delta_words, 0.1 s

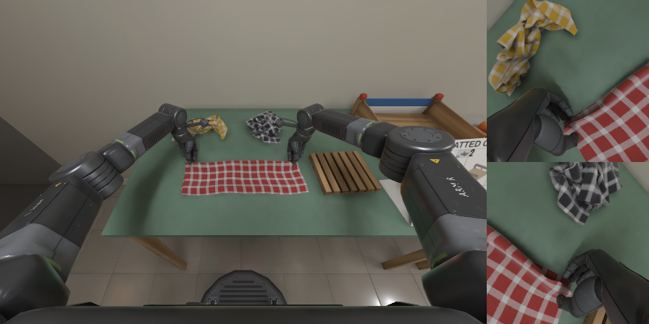R 213 586 499, 0 86 -50, 0 50 86, 30, tips 14 25 124, 21 69 125, 4 69 125, -13 70 122, -28 72 109. L -224 585 500, 0 86 -51, -1 -51 -86, 30, tips 14 -25 124, 21 -69 125, 4 -69 125, -12 -70 121, -28 -72 109. Base. Head 0 50. Camera 620, 0 77 64, 100 0 0

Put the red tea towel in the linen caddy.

R up 4 away 5 tipaway 0 open 5t500497500i500502500m500501500r500502500l500501500 L up 4 away 5 tipaway 0 open 5t500503500i500499500m500499500r500499500l500498500 B500500500
